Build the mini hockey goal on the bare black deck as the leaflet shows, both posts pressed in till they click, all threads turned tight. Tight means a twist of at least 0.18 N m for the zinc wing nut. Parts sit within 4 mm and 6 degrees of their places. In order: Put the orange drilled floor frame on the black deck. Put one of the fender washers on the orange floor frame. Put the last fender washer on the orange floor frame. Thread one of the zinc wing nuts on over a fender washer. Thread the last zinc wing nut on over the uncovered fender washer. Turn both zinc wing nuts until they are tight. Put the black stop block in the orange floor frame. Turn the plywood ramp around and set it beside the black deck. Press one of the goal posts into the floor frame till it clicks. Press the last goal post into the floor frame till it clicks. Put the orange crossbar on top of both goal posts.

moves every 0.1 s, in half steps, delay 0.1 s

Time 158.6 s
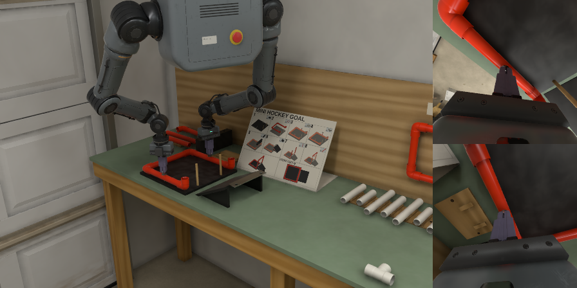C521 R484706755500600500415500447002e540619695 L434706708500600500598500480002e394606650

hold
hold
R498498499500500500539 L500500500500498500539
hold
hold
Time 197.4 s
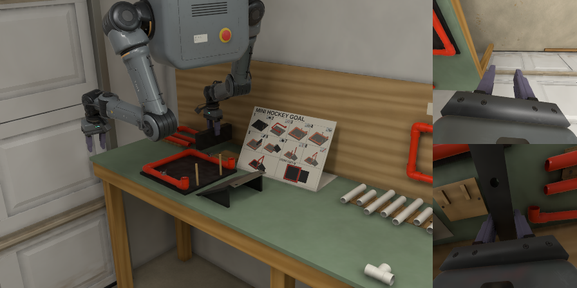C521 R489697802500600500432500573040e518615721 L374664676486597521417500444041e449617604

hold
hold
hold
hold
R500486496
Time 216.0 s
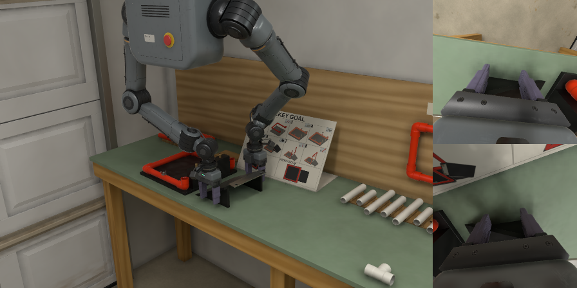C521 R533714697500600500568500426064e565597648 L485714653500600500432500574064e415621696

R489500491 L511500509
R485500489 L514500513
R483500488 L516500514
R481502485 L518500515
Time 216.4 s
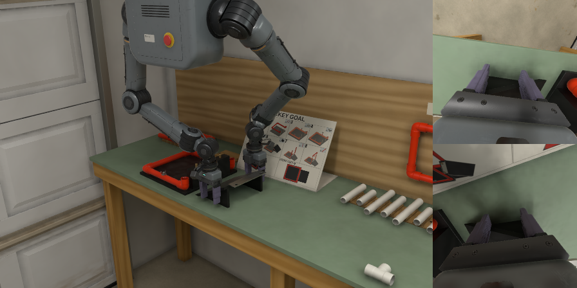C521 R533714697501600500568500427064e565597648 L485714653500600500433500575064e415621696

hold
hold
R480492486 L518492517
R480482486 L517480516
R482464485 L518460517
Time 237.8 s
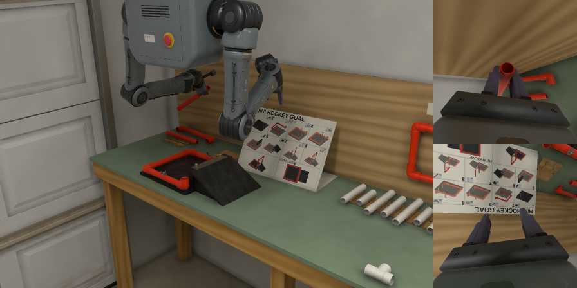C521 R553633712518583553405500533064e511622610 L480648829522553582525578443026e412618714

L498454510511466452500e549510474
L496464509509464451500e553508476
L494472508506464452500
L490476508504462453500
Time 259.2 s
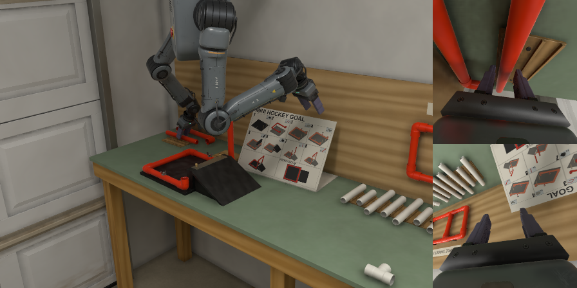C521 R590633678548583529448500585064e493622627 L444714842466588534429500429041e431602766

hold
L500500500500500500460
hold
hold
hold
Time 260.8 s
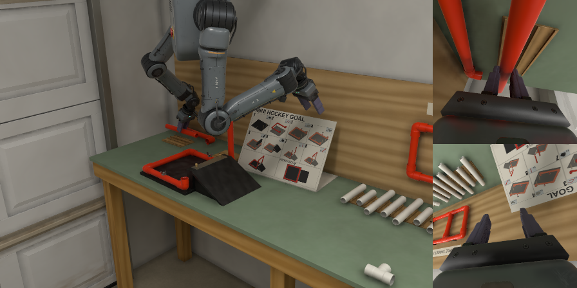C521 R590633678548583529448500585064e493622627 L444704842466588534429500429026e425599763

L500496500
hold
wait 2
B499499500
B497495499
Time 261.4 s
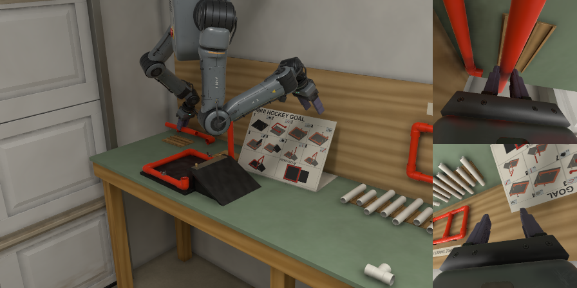C521 R590633678548583529448500585064e493622627 L444702842466588534429500429026e424598762

L500500500 B493489497
B489483496
B486478495
B483473494
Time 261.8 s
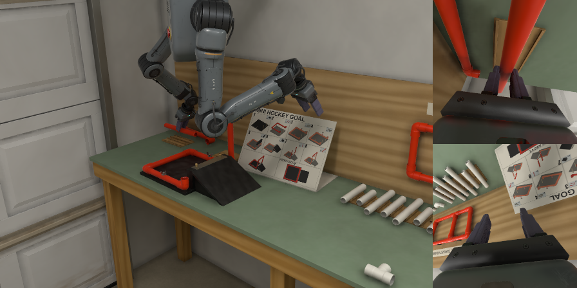C521 R588633671548583529449500586064e490622622 L442702836466588534429500430026e423598758

B480468492
B477463491
B474458490
B471454489
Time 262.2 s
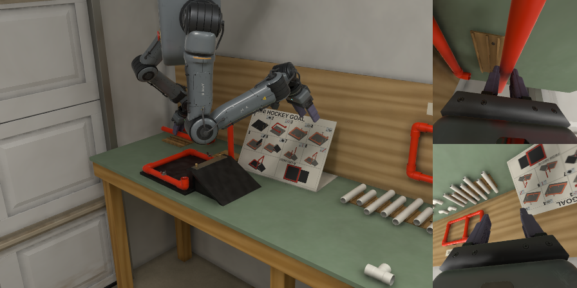C521 R580633652549583528451500587064e482622607 L439702821467588535427500432026e418598745

B469452489
B467449488
B466446487
B464443486
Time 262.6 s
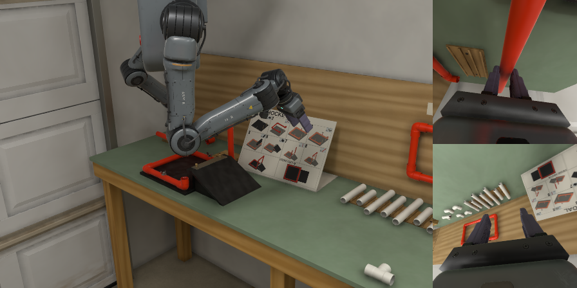C521 R568633625550583526454500589064e469622584 L433702799469588536424500434026e410598724

B463442486
B462441486
B462440486
B461440486
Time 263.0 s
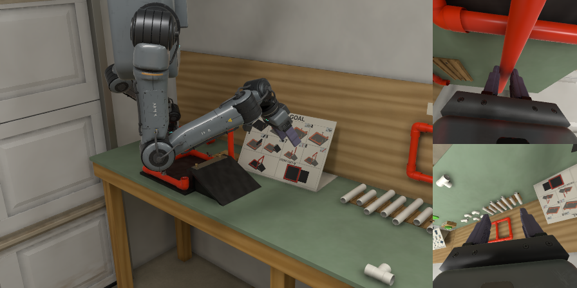C521 R555633597551583524457500590064e452622557 L427702775470588537422500437026e399598699

B462440486
B463441486
B464443486
B465446487
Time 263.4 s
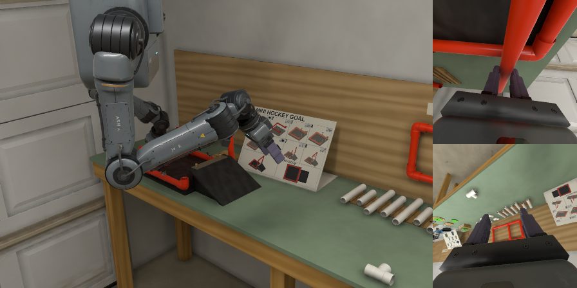C521 R536633561552583521462500592064e434622529 L416702746472588539419500441026e387598674

B466448487
B468450488
B471453489
B473458490
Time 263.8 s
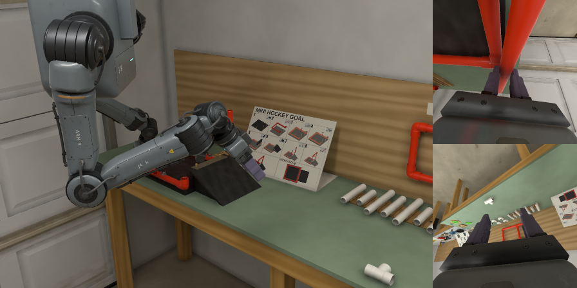C521 R521633537553583520465500594064e416622506 L408702726473588540417500444026e375598652

B476462491
B479466492
B482471493
B485477494
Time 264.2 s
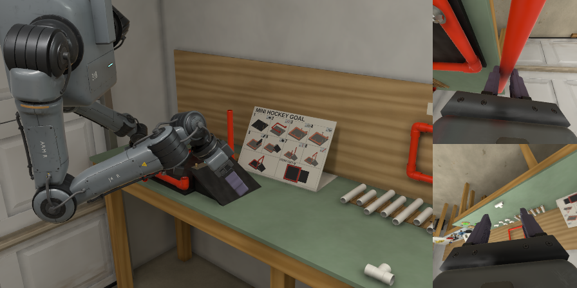C521 R508633516553583518468500595064e402622489 L401702707474588540415500447026e365598636

B488482496
B492487497
B496493498
B500496499
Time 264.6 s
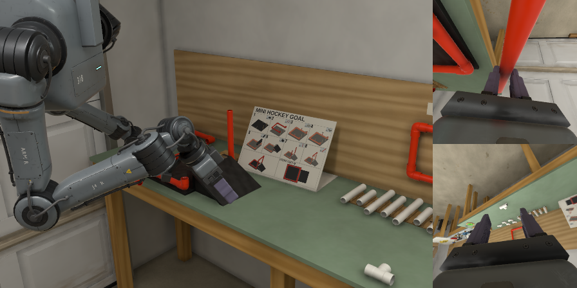C521 R502633507553583517469500595064e395622481 L397702701475588541415500448026e361598629

B505490497
B510478493
B516465489
B521454487
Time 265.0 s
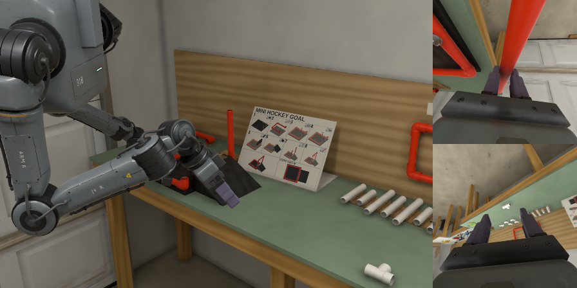C521 R504633499554583516471500596064e396622475 L402702694476588541414500449026e363598624

B523448485
B523447484
B523449485
B521455487
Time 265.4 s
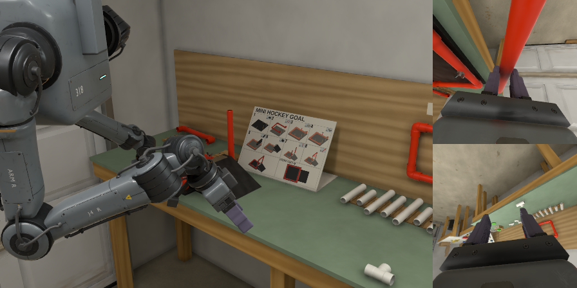C521 R510633470555583514475500597064e401622453 L417702670478588542412500453026e374598603

B517463489
B511475492
B505488496
hold
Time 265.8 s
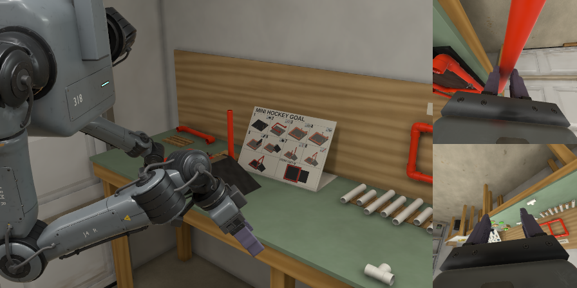C521 R513633451555583512478500598064e404622436 L427702653479588543410500456026e383598586

hold
hold
hold
hold
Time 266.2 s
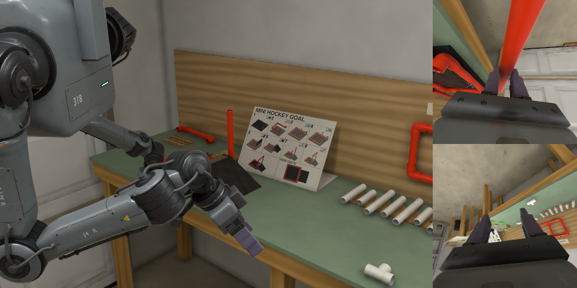C521 R513633452555583512478500598064e404622435 L426702654479588543410500456026e383598585

hold
L504486502503498499500
L507470503505496498500
L512444508512494497500
L519418511519492498500
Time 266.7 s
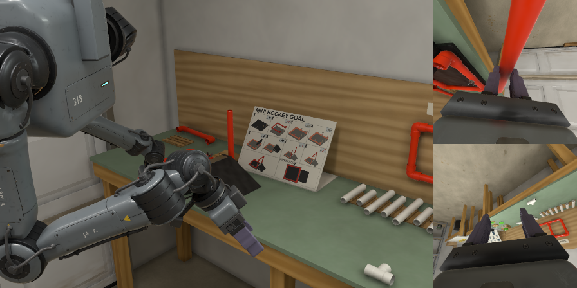C521 R513633452555583512478500598064e404622435 L427700654479587544411501455026e382598585

L530398516524494500500e476462529
L542390524531496505500e489446563
L551398528529508518500e516438595
L553418524525518531500
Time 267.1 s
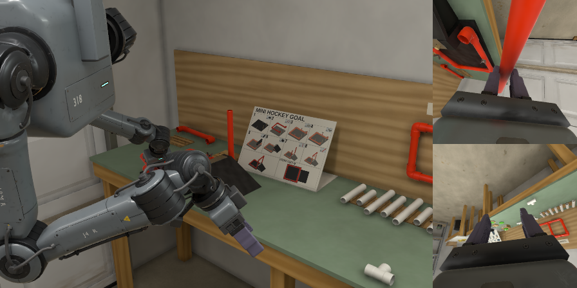C521 R513633452555583512478500598064e404622435 L434677658476577559413510452026e377589591

L546440523516526542500
L541460521507532547500
L534476513499534550500
L529480513495534550500
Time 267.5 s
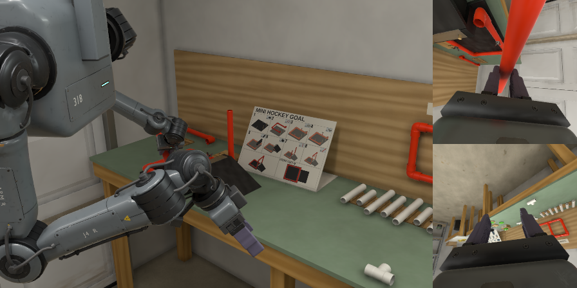C521 R513633452555583512478500598064e404622435 L444664663469561573405488470026e387579611

L525486512492532551500
L523490508489530552500
L522494506486528551500
L519494507486528551500
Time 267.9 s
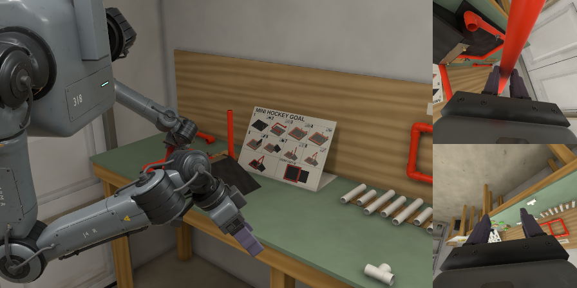C521 R513633452555583512478500598064e404622435 L450660666465553578413450495026e396578617

L517496506484530550500
L517496506481528551500
L515498505481528551500
L515500505482528549500
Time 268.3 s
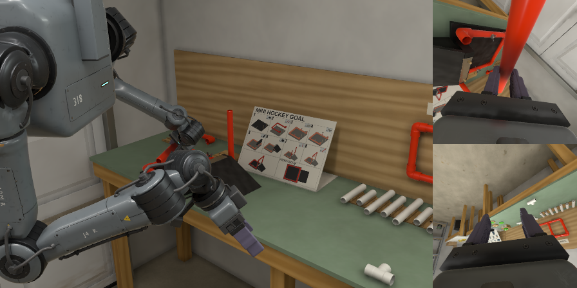C521 R513633452555583512478500598064e404622435 L454659667463549579441422520026e401581617

L515500505480528548500
L514500504479526550500
L514502504479526550500
L514502502478526549500
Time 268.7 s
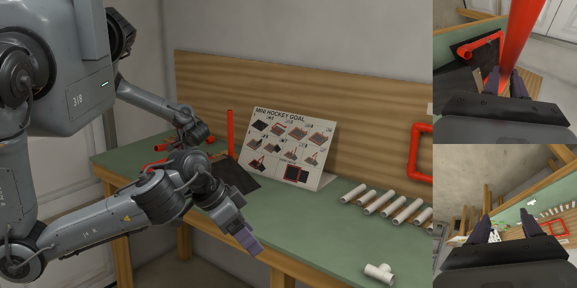C521 R513633452555583512478500598064e404622435 L457659668462547579480412543026e405584617

L514502502478528549500
L512504503478528549500
L512504503478526549500
L512504503476526548500
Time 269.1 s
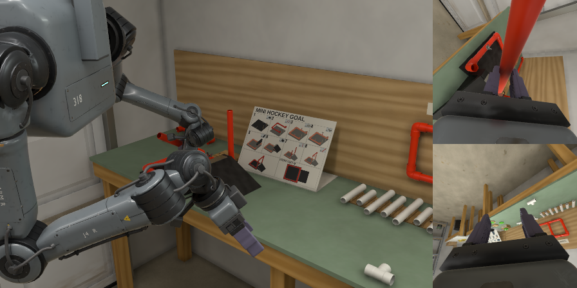C521 R513633452555583512478500598064e404622435 L460660668461546580518419556026e410587617

L512504503476528548500
L509504504477528546500
L509506504477528546500e528506502
L510508502477530546500e530504503
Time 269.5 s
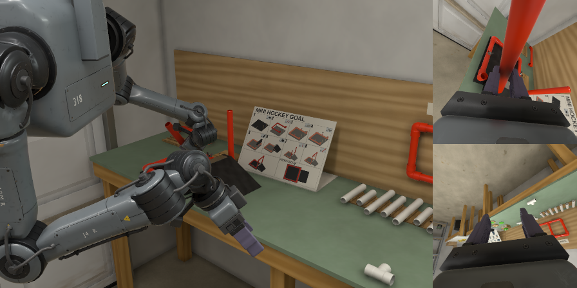C521 R513633452555583512478500598064e404622435 L463661669460547579561449561026e415589616

L507508503477528545500e526498505
L502508505480526539500e523492508
L500506504483524532500
L500506504487520525500
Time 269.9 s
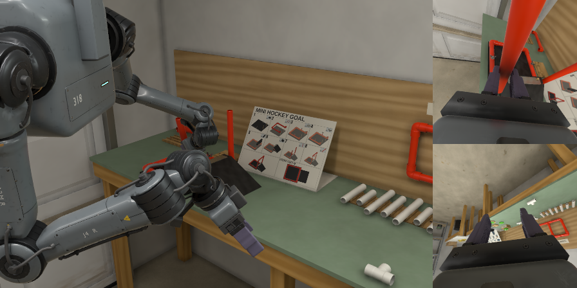C521 R513633452555583512478500598064e404622435 L464663670462547579585484551026e421588618

L498504504493512516500
L498502504496506509500
L500502500498504504500
L500500500
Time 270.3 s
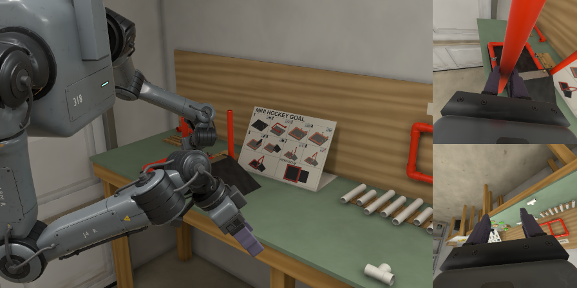C521 R513633452555583512478500598064e404622435 L464664671464548580591499542026e423586620

L500500500500500500500
hold
hold
hold
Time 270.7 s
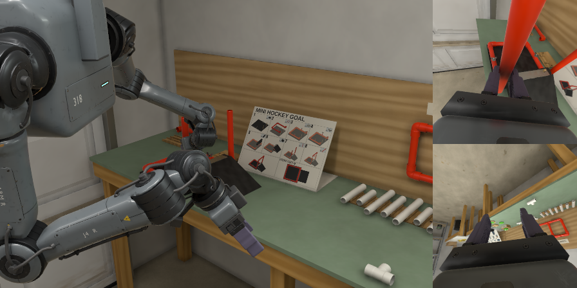C521 R513633452555583512478500598064e404622435 L464664671464548580591500541026e423586620

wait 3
L497498501
hold
L500500500
hold
L501500503
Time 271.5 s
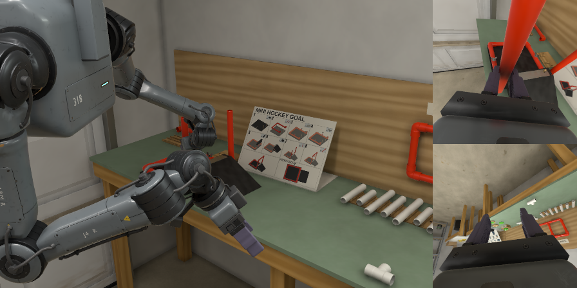C521 R513633452555583512478500598064e404622435 L464664671464548580591500541026e423586620

L495498511
L491498520
L486500535
L482504544
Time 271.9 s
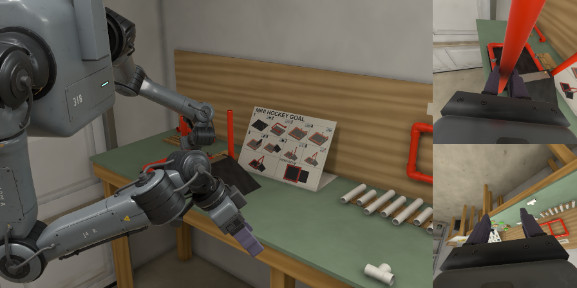C521 R513633452555583512478500598064e404622435 L463664673464548580591500541026e424583622

L483514538
L490524522
L496524509
L501520503
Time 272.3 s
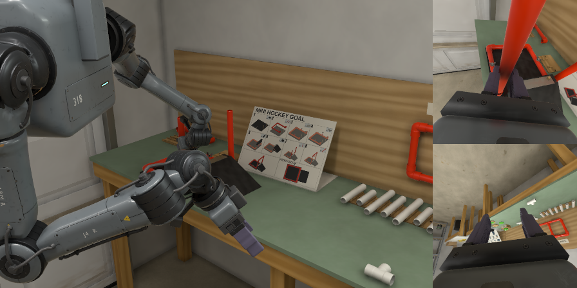C521 R513633452555583512478500598064e404622435 L459668681464548580591500541026e427577626

L500512500
hold
hold
hold
L500504500499500502500
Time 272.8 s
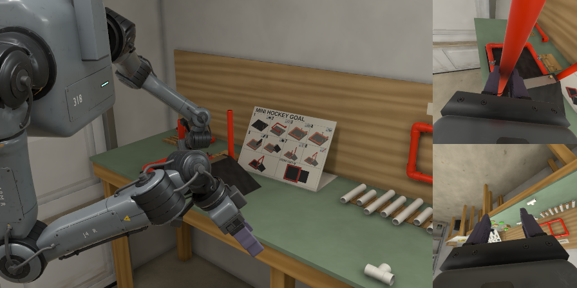C521 R513633452555583512478500598064e404622435 L459670682464548580591500541026e428578626

L500510500
L500512500
L500512500
L500510500
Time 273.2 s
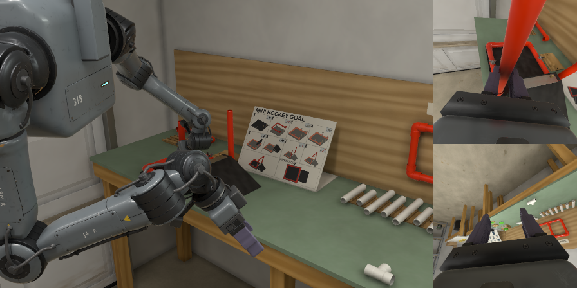C521 R513633452555583512478500598064e404622435 L459671682464548580591501541026e429578625

L500506500
hold
hold
hold
